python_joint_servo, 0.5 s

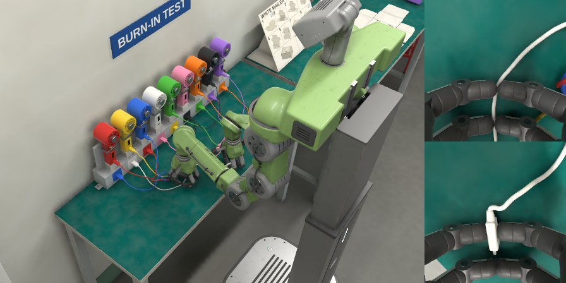R joints -30 -36 66 61 140 115 -160, 350 -52 -3, -3 -6 -100, 88 -47 0, 4, tips 18 -11 129, 18 8 129, -18 6 128, -18 -6 128. L joints -9 -6 23 84 134 126 -22, 448 145 -3, 0 3 -100, 97 22 1, 0, tips 18 9 131, 18 -6 131, -18 -8 130, -18 8 130. Torso joints 760. Base. Camera -345 1065 1531, 40 -55 -73, -79 -61 3
right.servo_j([-0.528, -0.635, 1.151, 1.062, 2.436, 2.005, -2.787])
right.gripper.move(0.004)
right.move_thumb(0.018, -0.011, 0.129)
right.move_index(0.018, 0.008, 0.129)
right.move_middle(-0.018, 0.006, 0.128)
right.move_ring(-0.018, -0.006, 0.128)
left.servo_j([-0.161, -0.106, 0.398, 1.464, 2.339, 2.195, -0.392])
left.gripper.move(0.000)
left.move_thumb(0.018, 0.009, 0.131)
left.move_index(0.018, -0.006, 0.131)
left.move_middle(-0.018, -0.008, 0.130)
left.move_ring(-0.018, 0.008, 0.130)
torso.move(0.760)
base.move(0.000, 0.000, 0.000)

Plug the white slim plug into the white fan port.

right.servo_j([-0.527, -0.632, 1.150, 1.059, 2.436, 2.006, -2.787])
right.gripper.move(0.000)
right.move_thumb(0.018, -0.004, 0.126)
right.move_index(0.018, -0.002, 0.124)
right.move_middle(-0.018, -0.001, 0.125)
right.move_ring(-0.018, 0.001, 0.125)
left.servo_j([-0.162, -0.104, 0.395, 1.460, 2.339, 2.194, -0.389])
left.move_thumb(0.018, 0.002, 0.126)
left.move_index(0.018, 0.009, 0.124)
left.move_middle(-0.018, 0.005, 0.124)
left.move_ring(-0.018, -0.006, 0.124)
